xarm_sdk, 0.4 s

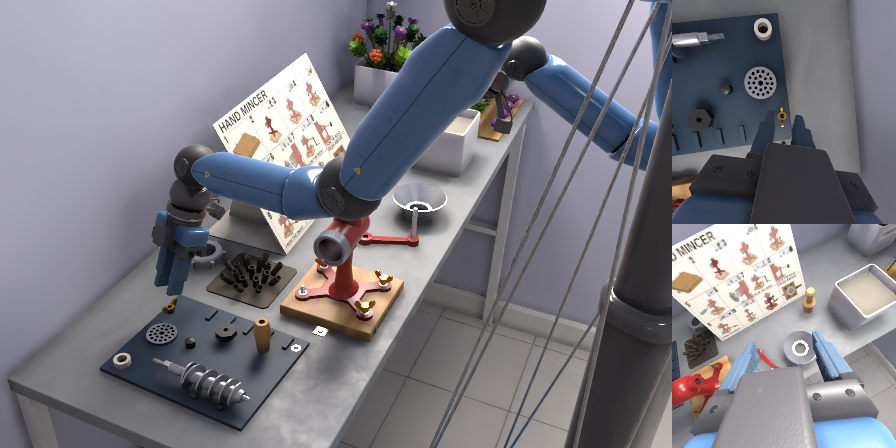R 414 -160 281, 73 0 -68, 0 -100 0, 78. L 564 392 68, -1 37 -93, 100 1 0, 27. Base. Camera -384 931 901, 58 -59 -55, -71 -71 1
right.set_servo_cartesian([413.5, -159.8, 281.3, -179.8, -47.2, 0.0])
right.set_gripper_position(703)
left.set_servo_cartesian([564.1, 392.4, 67.8, -179.8, -22.0, 90.6])
left.set_gripper_position(242)
base.move(0.0, 0.0, 0.0)

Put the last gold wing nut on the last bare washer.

right.set_servo_cartesian([413.4, -159.6, 281.5, -179.8, -47.2, 0.0])
left.set_servo_cartesian([563.6, 392.9, 59.8, -179.8, -22.0, 91.0])
base.move(-0.1, 0.0, 0.0)
